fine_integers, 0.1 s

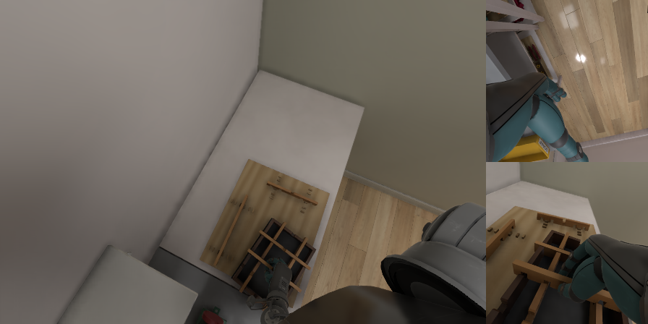R 103 -78 81, 32 7 -94, 29 -95 3, 7, tips 15 35 124, 24 56 125, 7 57 125, -10 42 57. L -338 129 158, -62 72 -32, -32 13 94, 96, tips 15 12 123, 21 -106 124, 4 -106 125, -13 -107 122. Base. Head -35 69. Camera 206 -32 970, 30 -21 -93, -57 -82 0
10296,-7766,8083,-30452,-4683,-5244,664,1491,3483,12369,2376,5632,12522,654,5662,12522,-1003,4213,5737,-33771,12852,15775,9746,-21044,-16103,9600,1505,1198,12309,2111,-10570,12422,397,-10624,12529,-1255,-10688,12155,0,0,0,-6070,11970

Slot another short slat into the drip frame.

10601,-7668,7475,-30453,-4683,-5252,0,1525,4102,12228,2335,5345,12405,630,5356,12399,-998,4136,5815,-33734,12855,15777,9750,-21045,-16102,9600,1504,1197,12309,2112,-10564,12424,398,-10618,12530,-1256,-10688,12155,-4,6,1,-6048,11966
